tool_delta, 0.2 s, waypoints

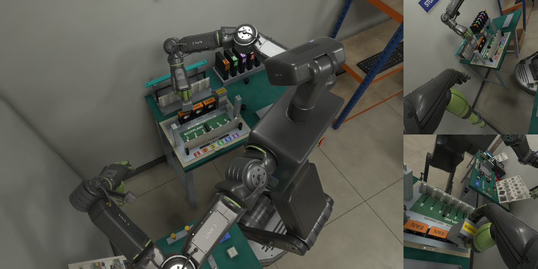R -95 974 810, -1 100 0, 27 0 -96, 34, tips 15 21 124, 24 70 126, 7 70 125, -10 43 56, -22 42 51. L -267 865 342, 2 100 0, -17 0 -99, 96, tips 15 12 123, 21 -106 124, 4 -106 125, -13 -107 122, -28 -104 102. Base. Camera 1136, -2 85 53, 100 2 0

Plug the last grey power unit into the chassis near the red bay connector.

R500500499500500500485t503532490i498481495m500486495r500500500l500500500 L501501500500500500500 B522493555
